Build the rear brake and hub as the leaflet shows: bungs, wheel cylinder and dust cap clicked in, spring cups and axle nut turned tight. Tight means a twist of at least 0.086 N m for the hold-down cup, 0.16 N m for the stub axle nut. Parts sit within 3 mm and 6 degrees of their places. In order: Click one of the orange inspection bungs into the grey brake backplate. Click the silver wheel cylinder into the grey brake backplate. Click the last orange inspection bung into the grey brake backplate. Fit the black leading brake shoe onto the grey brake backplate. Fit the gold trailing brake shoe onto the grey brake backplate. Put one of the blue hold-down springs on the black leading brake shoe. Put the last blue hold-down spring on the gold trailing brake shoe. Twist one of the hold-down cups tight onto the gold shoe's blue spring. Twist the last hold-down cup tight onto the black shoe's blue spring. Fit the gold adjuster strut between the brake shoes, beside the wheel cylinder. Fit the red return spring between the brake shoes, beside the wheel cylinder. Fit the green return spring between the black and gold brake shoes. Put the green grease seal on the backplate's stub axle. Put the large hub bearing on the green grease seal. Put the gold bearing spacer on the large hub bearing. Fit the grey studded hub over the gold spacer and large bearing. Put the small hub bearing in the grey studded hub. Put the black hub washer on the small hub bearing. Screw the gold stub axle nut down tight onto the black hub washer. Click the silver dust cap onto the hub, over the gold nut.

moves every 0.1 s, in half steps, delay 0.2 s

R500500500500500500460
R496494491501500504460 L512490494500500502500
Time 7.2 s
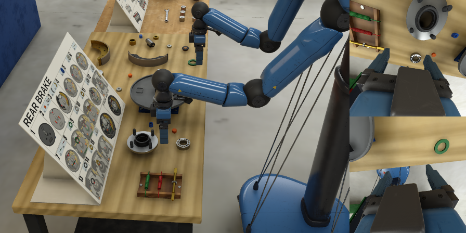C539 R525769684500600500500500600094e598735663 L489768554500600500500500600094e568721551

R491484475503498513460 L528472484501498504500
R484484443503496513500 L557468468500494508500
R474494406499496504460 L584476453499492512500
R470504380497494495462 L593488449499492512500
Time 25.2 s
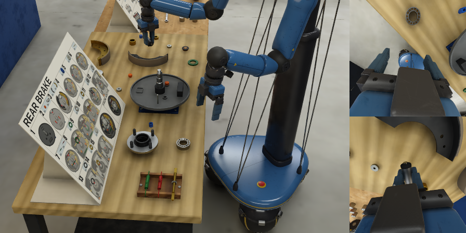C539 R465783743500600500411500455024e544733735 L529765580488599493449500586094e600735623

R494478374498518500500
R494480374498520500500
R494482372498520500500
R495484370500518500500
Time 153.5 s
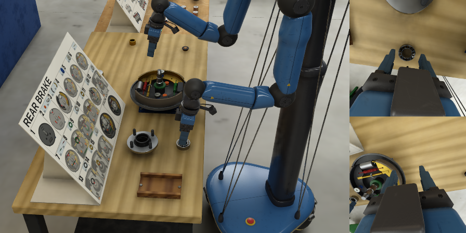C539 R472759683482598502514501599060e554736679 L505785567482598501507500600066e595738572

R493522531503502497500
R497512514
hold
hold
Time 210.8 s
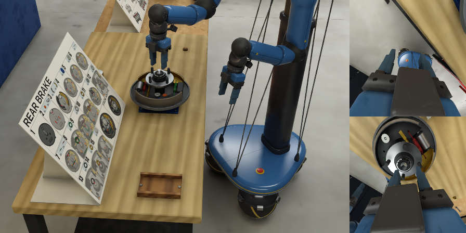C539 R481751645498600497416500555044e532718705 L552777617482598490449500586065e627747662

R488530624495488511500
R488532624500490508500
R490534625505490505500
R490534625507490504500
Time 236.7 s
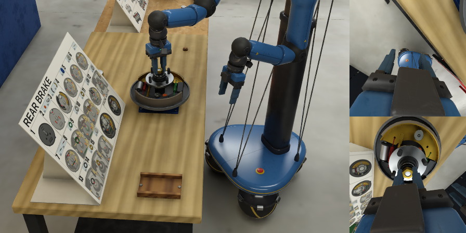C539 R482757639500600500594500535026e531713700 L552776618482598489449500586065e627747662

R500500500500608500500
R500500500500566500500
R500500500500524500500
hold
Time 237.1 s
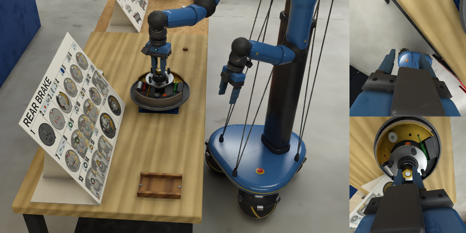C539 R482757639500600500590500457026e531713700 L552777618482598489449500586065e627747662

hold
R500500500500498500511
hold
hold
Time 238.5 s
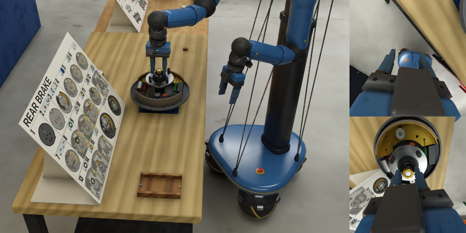C539 R482757639500600500600500498037e531713700 L552777618482598489449500586065e627747662

R500500502500384500500
R502500500500386500500
R502498500500386500500
R500498500500386500500
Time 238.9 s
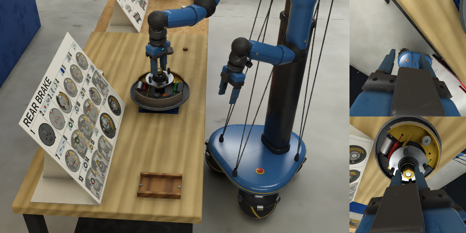C539 R482757639500600500565500576037e531713700 L552777618482598489449500586065e627747662

R500500500500386500500
R500500500500386500500
R500500500500386500500
R500500500500384500500
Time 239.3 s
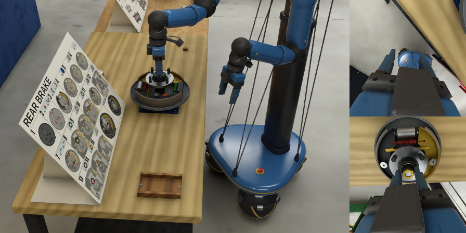C539 R482757639500600500484500599037e531713701 L552777618482598489449500586065e627747662

R500500500502384500500
R500498500502386500500
R502498500500386500500
R502500500500384500500
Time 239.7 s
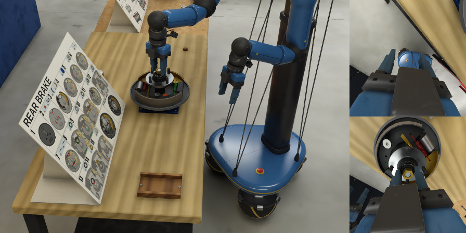C539 R482757639500600500414500551037e531713700 L552777618482598489449500586065e627747662

R500500502500386500500
R500498500500386500500
R500498500500386500500
R500500500500384500500
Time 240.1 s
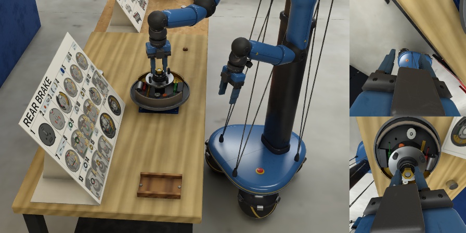C539 R482757639500600500405500467037e531713700 L552777618482598489449500586065e627747662

R500500500500384500500
R500498500500386500500
R500498500500394500500
R500500500500434500500
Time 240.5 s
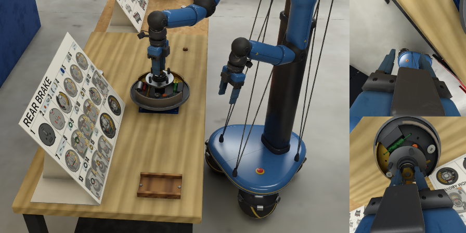C539 R482757639500600500465500406037e531713700 L552777618482598489449500586065e627747662

R500500500500476500500
hold
hold
R502500502500502500463
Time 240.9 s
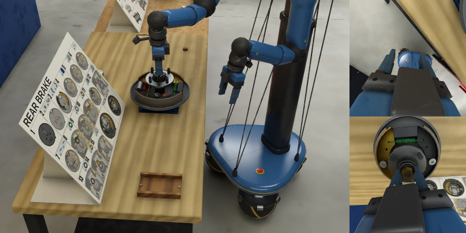C539 R482757639500600500505500400037e531713700 L552777618482598489449500586065e627747662

hold
R500500500
hold
hold
hold
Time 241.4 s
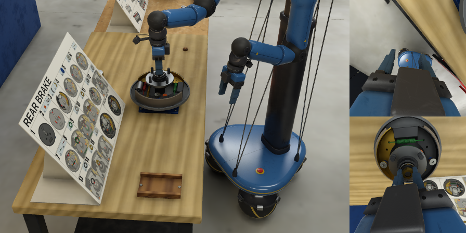C539 R482757639500600500504500400026e531713700 L552777618482598489449500586065e627747662

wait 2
R500498500500548500500
R500498500500596500500
R500498500500614500500
R500498500500614502500
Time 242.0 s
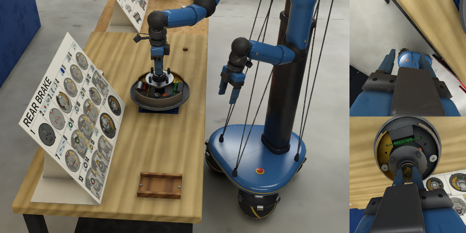C539 R482757639500600500479500402026e531713700 L552777618482598489449500586065e627747662

R500498500500614502500
R500498500500616500500
R500498500500616500500
R500498500500614500500
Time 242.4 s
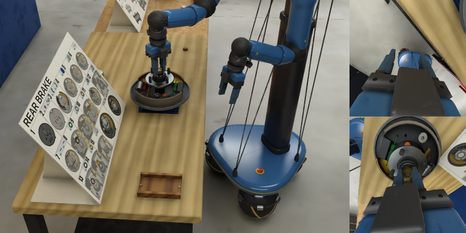C539 R482757639500600500412500452026e531713701 L552777618482598489449500586065e627747662

R500498500500614500500
R500498500500616500500
R500498500500616500500
R500498500500614500500
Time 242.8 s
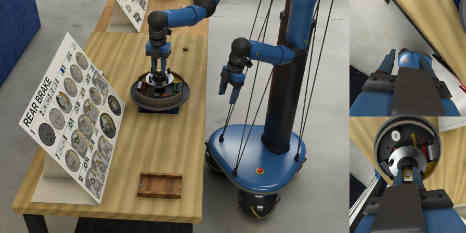C539 R482757639500600500407500537026e531713701 L552777618482598489449500586065e627747662

R500498500500614500500
R500498500500616500500
R500498500500616500500
R500498500500614500500
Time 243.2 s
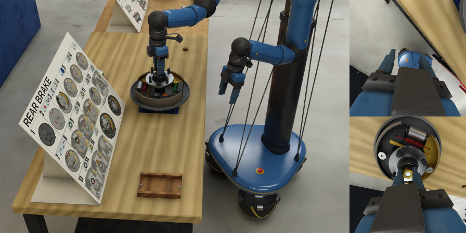C539 R482757639500600500468500595026e531713701 L552777618482598489449500586065e627747662

R500498500500614500500
R500498500500616500500
R500498500500616500500
R500498500500614500500
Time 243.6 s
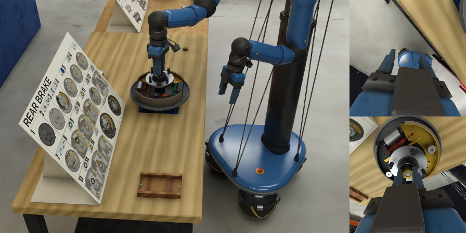C539 R482757639500600500552500585026e531713701 L552777618482598489449500586065e627747662

R500498500500614500500
R500498500500614500500
R500498500500616500500
R500498500500608500500
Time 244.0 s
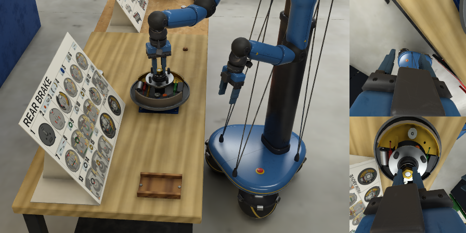C539 R482757639500600500599500515026e531713700 L552777618482598489449500586065e627747662

R500498500500566500500
R500498500500524500500
hold
hold
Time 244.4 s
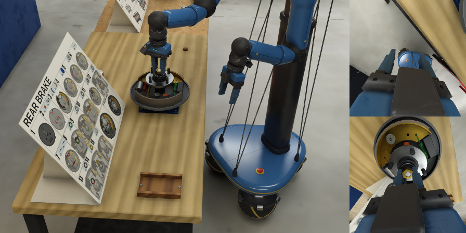C539 R482757639500600500589500454026e531713700 L552777618482598489449500586065e627747662

R500498500500498500511
hold
hold
hold
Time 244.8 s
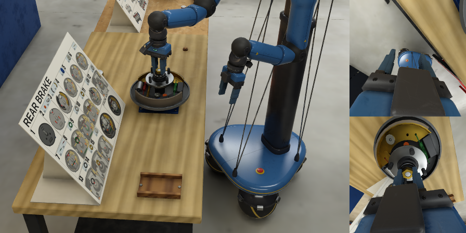C539 R482757639500600500589500454026e531713700 L552777618482598489449500586065e627747662

hold
hold
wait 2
R500500500500452500500
R500500500500404500500
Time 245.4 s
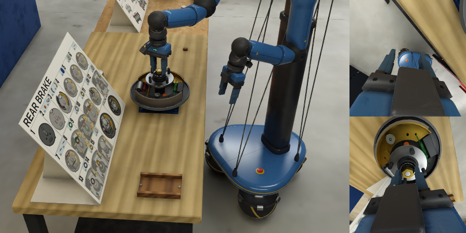C539 R482757639500600500589500454037e531713700 L552777618482598489449500586065e627747662

R502500500500388500500
R502500500500386500500
R500500500500384500500
R500498500500384500500
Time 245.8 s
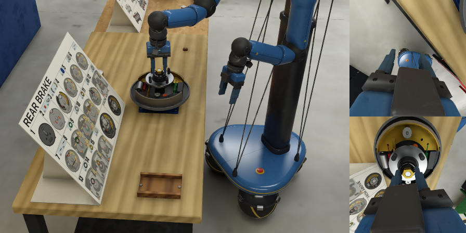C539 R482757639500600500598500520037e531713700 L552777618482598489449500586065e627747662

R500498500500386500500
R500500500500386498500
R500500500500384498500
R500498500500386500500
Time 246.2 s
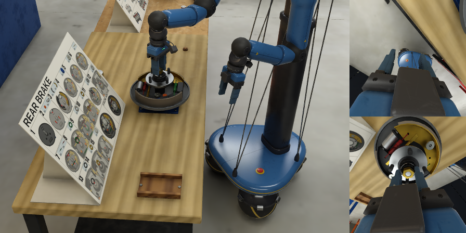C539 R482757639500600500548500588037e531713700 L552777618482598489449500586065e627747662

R500500500500386500500
R502500500500384500500
R500498500500384500500
R500500502500386500500
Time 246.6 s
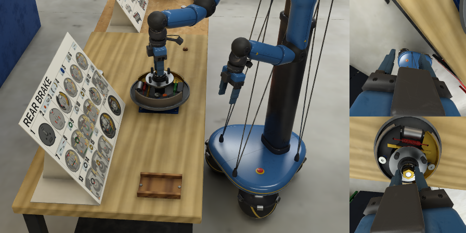C539 R482757639500600500463500593037e531713700 L552777618482598489449500586065e627747662

R500500502500386500500
R502500500500386500500
R500498500500386500500
R500498500500384500500
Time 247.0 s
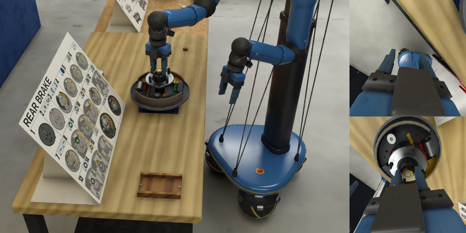C539 R482757639500600500405500531037e531713700 L552777618482598489449500586065e627747662

R500498500500384500500
R502500500500386500500
R500500500500386500500
R500500500500384500500
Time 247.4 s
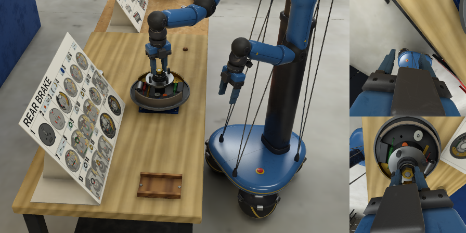C539 R482757639500600500415500447037e531713700 L552777618482598489449500586065e627747662

R500498500500386500500
R500500500500394500500
R500500500498434500500
R502500500500476500500
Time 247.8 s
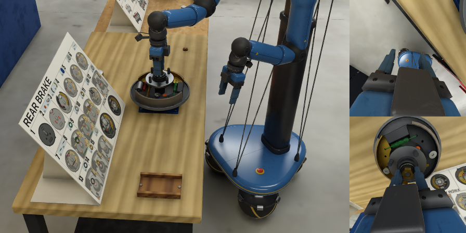C539 R482757639500600500485500401037e531713700 L552777618482598489449500586065e627747662

hold
R500498500
hold
hold
R500500500498500500463
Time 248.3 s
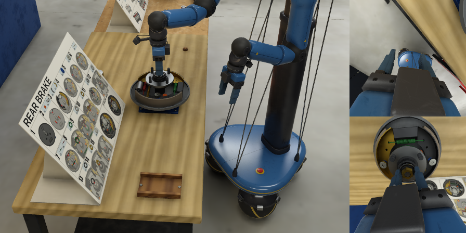C539 R482757639500600500505500400037e531713700 L552777618482598489449500586065e627747662

hold
hold
hold
hold
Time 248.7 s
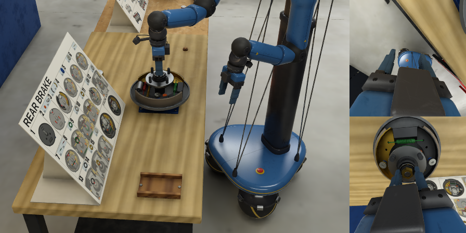C539 R482757639500600500505500400037e531713700 L552777618482598489449500586065e627747662

hold
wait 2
R500500500500548500500
R500500500500598500500
R500500498500614500500
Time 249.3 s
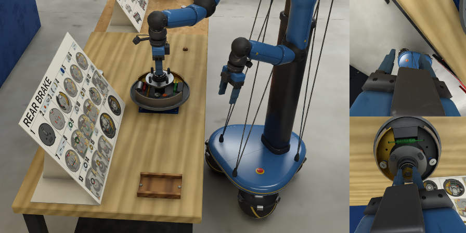C539 R482757639500600500504500400026e531713700 L552777618482598489449500586065e627747662

R500500498500614500500
R500500498500614500500
R500500498500614500500
R500500500500614500500
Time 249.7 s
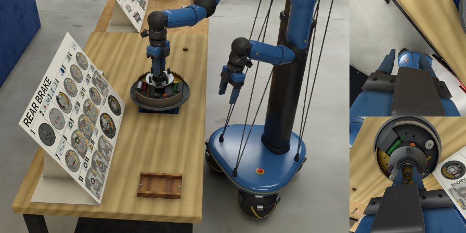C539 R482757639500600500432500427026e531713701 L552776618482598489449500586065e627747662

R500500500500614500500
R498500500500614500500
R498500500500616500500
R498500500500616500500
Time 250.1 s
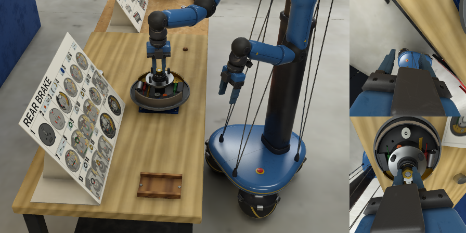C539 R482757639500600500400500505026e531713701 L552777618482598489449500586065e627747662

R498500500500614500500
R500500500500614500500
R500500500500614500500
R500500500500614500500
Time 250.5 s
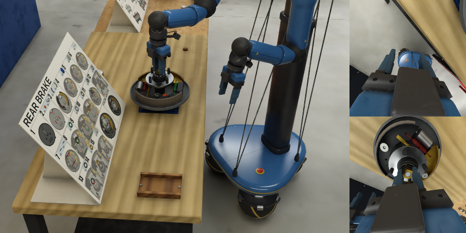C539 R482757639500600500439500579026e531713701 L552776618482598489449500586065e627747662

R500500500500616500500
R500500500500616500500
R500500500500614500500
R500500500500614500500
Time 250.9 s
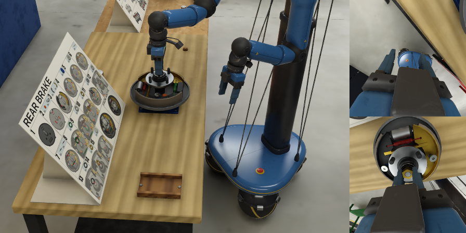C539 R482757639500600500522500598026e531713700 L552777618482598489449500586065e627747662

R500500500498608500500
R500498500500568500500
R500498500500524500500
hold
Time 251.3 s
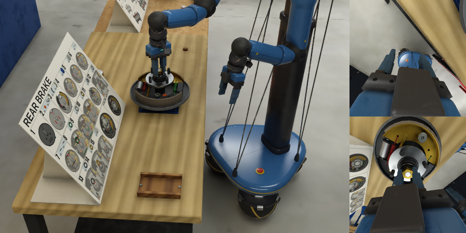C539 R482757639500600500587500549026e531713700 L552777618482598489449500586065e627747662

hold
R500498500500506500511
hold
hold
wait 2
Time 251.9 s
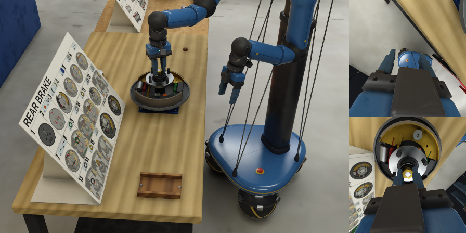C539 R482757639500600500591500542026e531713700 L552777618482598489449500586065e627747662

hold
hold
hold
R502480502500500500537
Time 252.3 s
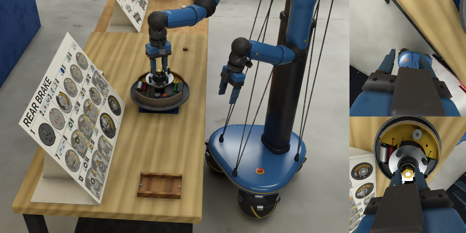C539 R482757639500600500592500539037e531713700 L552777618482598489449500586065e627747662

R495458505500498500500
R464454523505482503500
R430462546513464507500
R401478564516450512500
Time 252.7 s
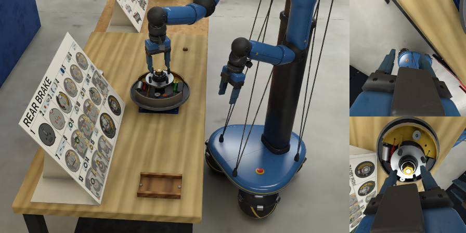C539 R480751640500600501591500542073e530712700 L552777618482598489449500586065e627747662

R383490572517442514500
R377496575519438517500
R375496574516438520500
R377496575513438523500
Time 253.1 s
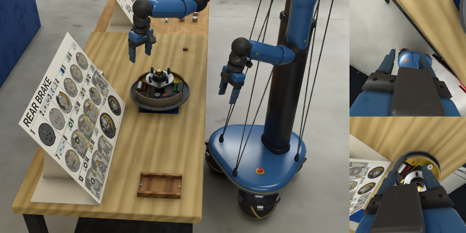C539 R458747654488599511568500573074e522707702 L552777618482598489449500586065e627747662

R377494573511436523500
R376496568507436524500
R379496565503440525500
R393500558501446523500
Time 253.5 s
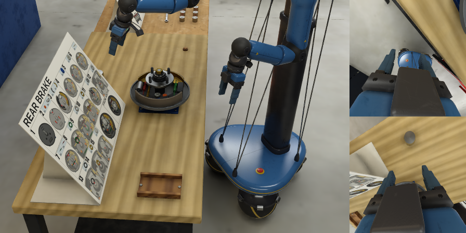C539 R431746670468594509527500596074e514705710 L552777617482598489449500586065e627747662

R409502547499454520500
R435512533498468516500
R461520520500480510500
R482514508499490506500
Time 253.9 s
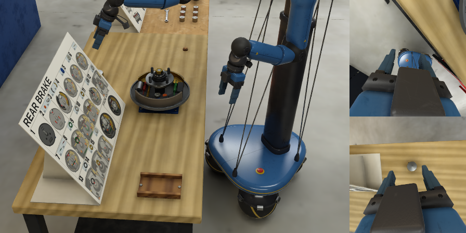C539 R409747682453588495489500599074e508705720 L552777618482598489449500586065e627747662

hold
hold
R502500498500500500500
hold
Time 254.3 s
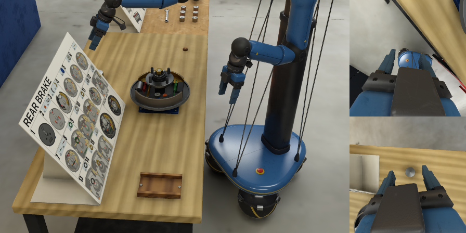C539 R405749684451587491483500598074e506705723 L552777618482598489449500586065e627747662

R500508500e500508500 L500508500e500508500
R500520500e500520500 L500520500e500522500
R500534500e500534500 L500534500e500534500
R500546500e500540500 L500546500e502540500
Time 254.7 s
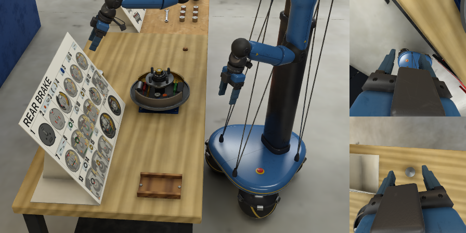C539 R405751684451587491482500598074e506706723 L552778618482598489449500586065e627748662

R500552500e500542500 L500552500e503542503
R500546500e500542500 L500546500e502542500
R500542500e500542500 L502542500e502542500
R500538500e500542500 L502540500e500542500
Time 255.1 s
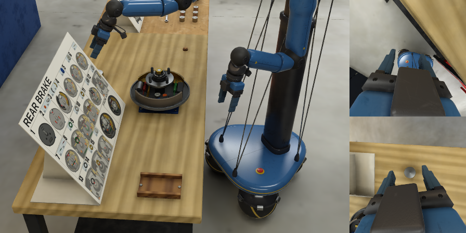C539 R405761684451587491483500598074e506714723 L552788617482598489449500586065e627756662

R500540500e500542500 L500540500e500542500
R500540500e500542500 L500540500e500542500
R500542500e500542500 L500542500e500542500
R500540500e500542500 L500540500e500542500
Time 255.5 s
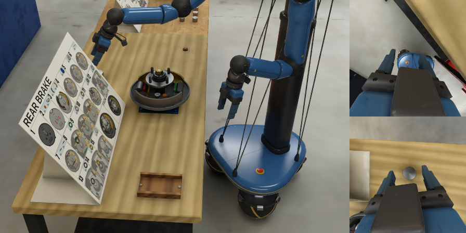C539 R405770684451587491483500598074e506724723 L552797618482598489449500586065e627765662

R502534500e500542500 L500534500e498542500
R502524500e500538500 L500524500e497540497
Re500522500 L500512500e497522497
hold
